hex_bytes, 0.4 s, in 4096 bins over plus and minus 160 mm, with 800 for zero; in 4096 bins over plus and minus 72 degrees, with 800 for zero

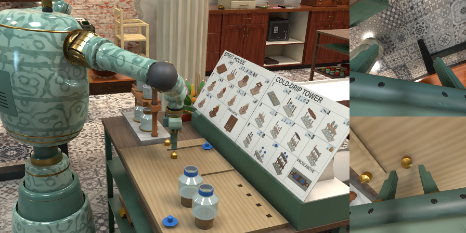R 12 678 1410, -1 100 1, 8 1 -100, 43. L -543 456 1995, 0 100 0, -95 0 30, 110. Base. Camera 1520, 1 37 93, 100 -2 0

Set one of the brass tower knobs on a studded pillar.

8137FB86A8008008009CC800800800800800800000800800800
